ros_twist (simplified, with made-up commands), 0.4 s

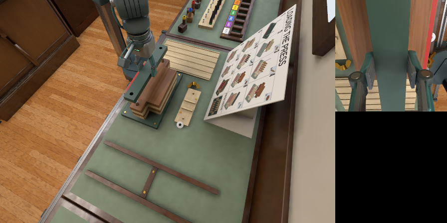R 689 -413 167, 0 0 -100, -94 -34 0, 39. Base. Camera 1015 -627 580, -34 30 -89, 73 69 -4

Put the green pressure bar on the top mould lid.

twist: {linear: {x: 0.007, y: 0.006, z: -0.017}, angular: {x: 0.01, y: 0.02, z: 0.02}}
gripper: {position: 0.000}
cmd_vel: {linear: {x: 0.000, y: 0.000}, angular: {z: 0.000}}
